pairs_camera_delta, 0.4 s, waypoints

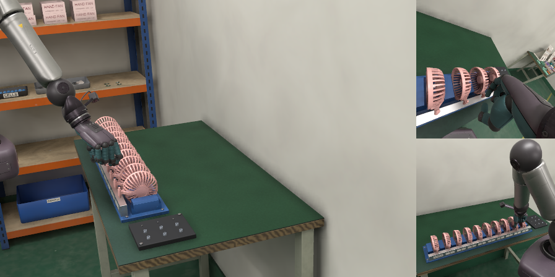R -283 78 1446, 3 94 35, 90 13 -43, 6, tips 17 32 106, 18 62 108, 6 43 74, -9 40 66, -21 39 59. Base. Camera 1408, -5 -94 -32

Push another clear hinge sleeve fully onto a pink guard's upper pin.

position x=+74 y=+69 z=-145 rotation rx=-0.7 ry=+0.6 rz=-0.5 grip=+1 thumb thumb_x=+0 thumb_y=+0 thumb_z=+0 index index_x=+0 index_y=+0 index_z=+0 middle middle_x=+0 middle_y=+0 middle_z=-1 little little_x=+0 little_y=+0 little_z=+0
